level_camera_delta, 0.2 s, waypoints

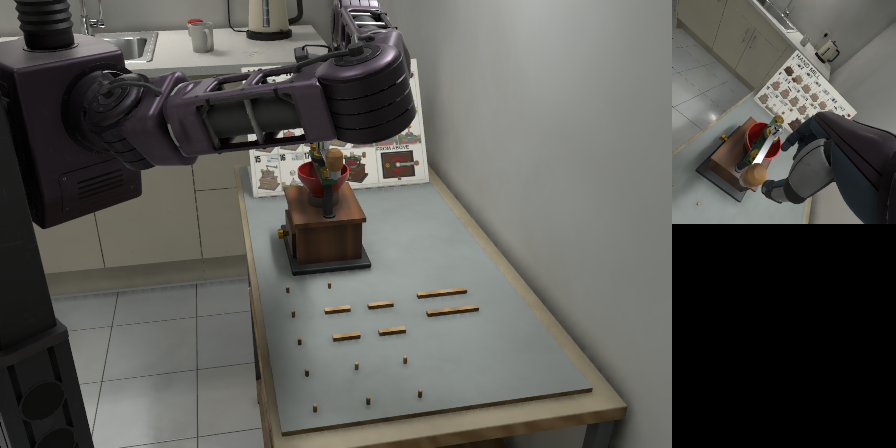R -4 349 1026, 0 100 0, -20 0 98, 26, tips 13 13 104, 13 66 105, 5 37 62, -8 34 55, -18 33 50. Base. Camera 656, 0 46 89, 100 0 0

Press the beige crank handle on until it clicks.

R500482500500501499499t500500500i500500500m500500500r500500500l500500500 B500500500
